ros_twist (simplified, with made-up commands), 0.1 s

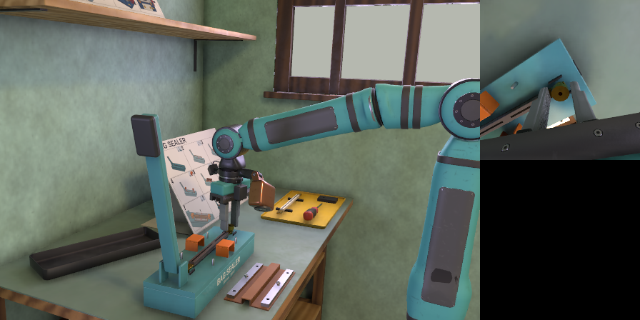R 540 126 887, 1 0 -100, -1 -100 0, 30. Camera -184 1004 1305, 61 -77 -21, -78 -63 3

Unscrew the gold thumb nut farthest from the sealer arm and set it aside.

twist: {linear: {x: 0.000, y: 0.004, z: -0.001}, angular: {x: 0.00, y: 0.00, z: -1.98}}
gripper: {position: 0.037}
